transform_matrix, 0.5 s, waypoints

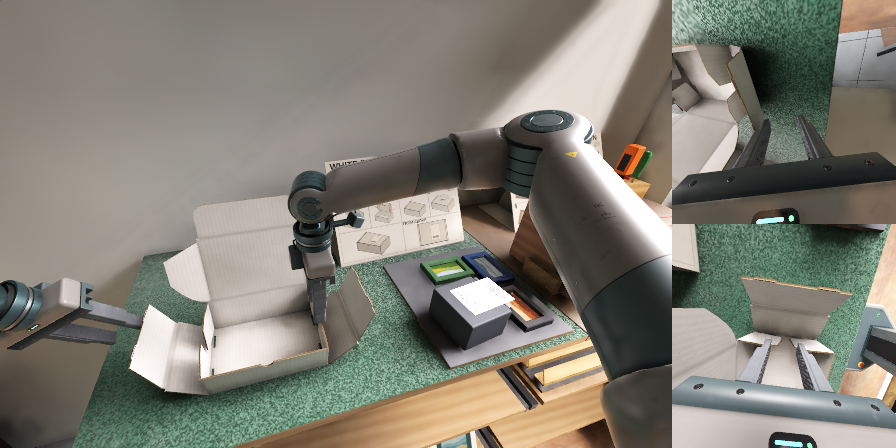R 583 -117 87, 1 0 -100, -100 2 -1, 47. L 627 253 93, 37 -39 -84, 1 91 -42, 50. Base. Camera 138 -24 575, 81 -25 -53, -29 -96 0
right matrix: -0.024 -1.000 0.014 0.583 -1.000 0.024 -0.003 -0.117 0.003 -0.014 -1.000 0.087; gripper: 0.047
left matrix: -0.928 0.014 0.373 0.627 -0.144 0.908 -0.394 0.253 -0.344 -0.420 -0.840 0.093; gripper: 0.050
base: 0.000 0.000 0.000

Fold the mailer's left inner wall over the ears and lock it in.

right matrix: -0.022 -1.000 -0.002 0.581 -1.000 0.022 -0.005 -0.118 0.005 0.002 -1.000 0.073; gripper: 0.049
left matrix: -0.877 0.014 0.481 0.629 -0.276 0.805 -0.526 0.191 -0.394 -0.593 -0.702 0.101; gripper: 0.056
